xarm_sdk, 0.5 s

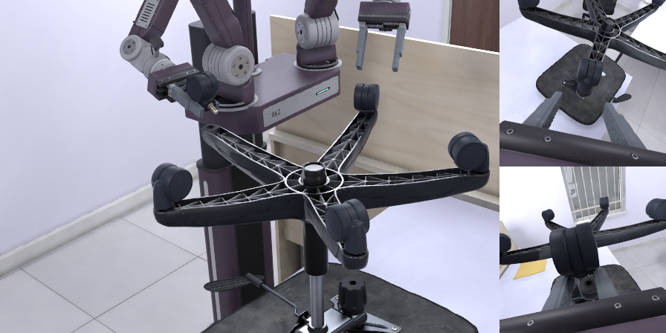R 279 -475 558, 95 -8 -31, -8 -100 2, 31. L 495 -138 602, 25 -59 -77, -92 -40 0, 70. Camera 1376 -1449 1123, -64 63 -44, 73 68 -6
right.set_servo_cartesian([279.5, -475.3, 558.0, 176.1, -71.9, -0.6])
right.set_gripper_position(241)
left.set_servo_cartesian([494.7, -138.2, 601.9, 179.7, -39.8, -66.2])
left.set_gripper_position(539)

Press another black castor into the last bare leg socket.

right.set_servo_cartesian([279.3, -476.5, 564.6, 175.4, -72.3, 0.0])
right.set_gripper_position(1)
left.set_servo_cartesian([494.5, -139.0, 601.7, 179.8, -39.8, -66.3])
